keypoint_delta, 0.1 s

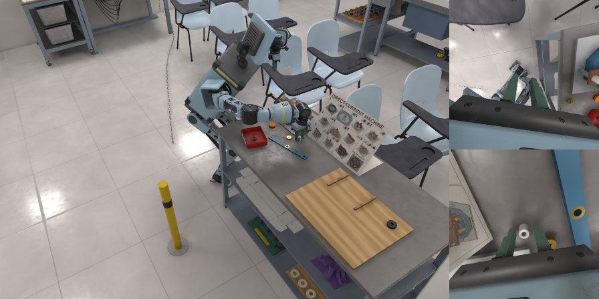R 397 1375 1594, 0 100 -1, -86 -1 -52, 36. L 297 1211 2162, 0 100 -1, 13 -1 -99, 25. Base. Camera 1395, -3 67 74, 100 4 0

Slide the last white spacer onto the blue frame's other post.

R500500500477500486523500514 B500500500
